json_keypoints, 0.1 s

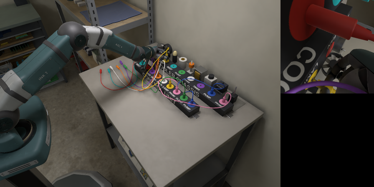R 817 291 914, 87 -27 -41, 26 96 -8, 1, tips 19 35 106, 20 56 108, 6 45 62. Base. Camera 349 -540 1537, 23 69 -69, 92 -38 -8
{"arm": {"points": [711.9, 323.4, 962.7, 814.0, 281.2, 914.8, 819.4, 301.3, 913.1], "thumb": [18.6, 35.0, 105.5], "index": [19.8, 56.1, 107.7], "middle": [6.4, 45.5, 62.1]}, "base": [0.0, 0.0, 0.000]}

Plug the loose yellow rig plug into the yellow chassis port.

{"arm": {"points": [708.9, 322.9, 960.5, 811.3, 281.4, 912.5, 816.4, 300.6, 910.9], "thumb": [19.5, 43.3, 101.4], "index": [20.6, 47.7, 102.5], "middle": [6.5, 45.4, 62.2]}}
